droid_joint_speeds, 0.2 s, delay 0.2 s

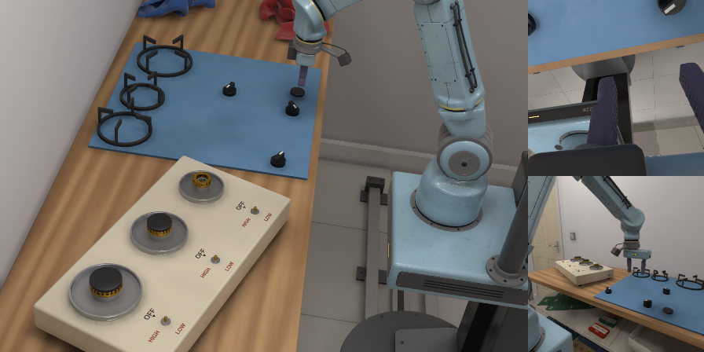R joints 5 18 -27 117 -3 54 -54, 431 -189 160, 1 0 -100, 1 -100 0, 48. Torso joints 508. Base. Camera 425 1501 1252, 3 -77 -64, -99 -12 9

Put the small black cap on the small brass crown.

[0.00, 0.00, 0.00, 0.00, 0.00, 0.00, 0.00, 0.34, 0.000, 0.000, -0.210, 0.00]
